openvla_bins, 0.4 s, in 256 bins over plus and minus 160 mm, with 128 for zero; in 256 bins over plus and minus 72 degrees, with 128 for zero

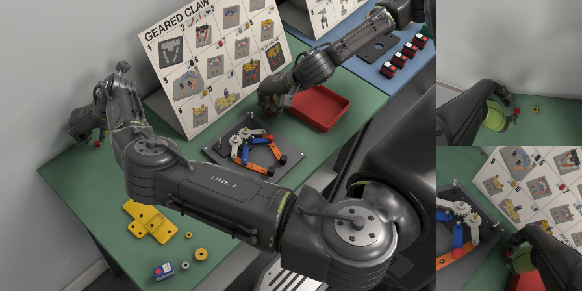R 144 -92 1152, 9 59 80, -81 -42 40, 6, tips 14 36 124, 24 56 125, 6 56 125, -10 43 56, -22 42 51. L -314 -22 1083, 0 58 82, 99 8 -6, 22, tips 15 -28 124, 23 -65 125, 6 -65 125, -10 -40 66, -21 -40 60. Base. Camera 915, 0 -57 -82

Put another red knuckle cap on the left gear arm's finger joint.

128 131 131 129 127 129 0 128 128 128 128 128 128 128 128 128 128 128 128 128 128 128 128 128 128 128 128 128 60 128 128 128 128 128 128 128 128 128 128 128 128 128 128 128 128 128 128
